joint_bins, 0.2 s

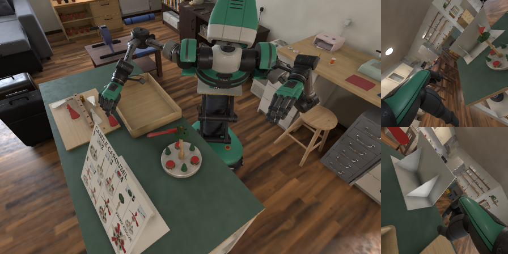R joints 90 121 -71 124 64 -40 29, 451 -541 173, 32 -27 -91, 92 -15 37, 10, tips 15 29 125, 15 65 125, 6 43 75, -10 40 66, -21 39 59. L joints 78 38 -20 114 63 -90 1, 556 149 309, 42 -6 -90, -65 67 -35, 96, tips 15 12 123, 21 -106 124, 4 -106 125, -13 -107 122, -28 -104 102. Torso joints 153. Base. Camera 1109 -154 834, -67 -2 -74, -5 100 2

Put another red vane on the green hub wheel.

129 144 114 123 124 142 125 27 128 128 128 128 128 128 128 128 128 128 128 128 128 128 128 128 128 128 128 128 128 128 255 128 128 128 128 128 128 128 128 128 128 128 128 128 128 128 128 128 128 128
